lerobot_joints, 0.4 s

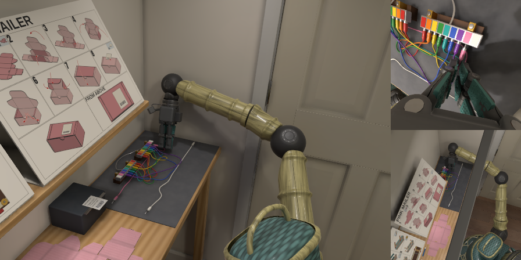R joints 139 37 47 66 -32 -104 -8, 785 -334 38, -21 31 -93, 44 -82 -37, 8. Torso joints 98. Base. Camera -118 454 763, 60 -64 -48, -70 -71 6
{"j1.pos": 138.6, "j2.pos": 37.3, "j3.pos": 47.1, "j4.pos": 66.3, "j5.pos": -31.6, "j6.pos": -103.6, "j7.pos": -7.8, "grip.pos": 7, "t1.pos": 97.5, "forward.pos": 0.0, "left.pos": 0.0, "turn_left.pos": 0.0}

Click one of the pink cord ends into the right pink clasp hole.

{"j1.pos": 138.3, "j2.pos": 37.0, "j3.pos": 47.1, "j4.pos": 65.9, "j5.pos": -31.6, "j6.pos": -103.6, "j7.pos": -7.9, "grip.pos": 0, "t1.pos": 97.5, "forward.pos": 0.0, "left.pos": 0.0, "turn_left.pos": 0.0}
